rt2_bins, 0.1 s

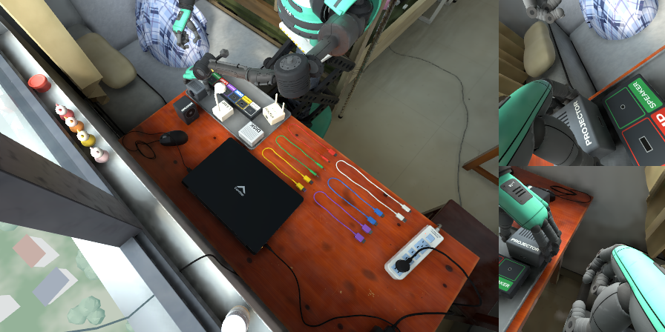R 464 -225 107, -9 36 -93, 97 25 1, 15, tips 17 26 106, 17 68 108, 6 44 74, -10 40 66, -21 39 60. L 513 -70 38, 1 0 -100, -25 97 0, 92, tips 15 7 125, 21 -100 126, 4 -100 126, -13 -100 122, -28 -98 106. Base. Camera 695 702 878, -18 -37 -91, -86 51 -3

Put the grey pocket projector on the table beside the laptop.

0 128 128 128 128 128 128 217 128 128 128 128 128 128 128 128 128 128 128 128 128 128 128 128 128 128 128 128 128 24 128 126 128 128 132 128 128 131 128 127 131 128 128 134 131 128 128 128
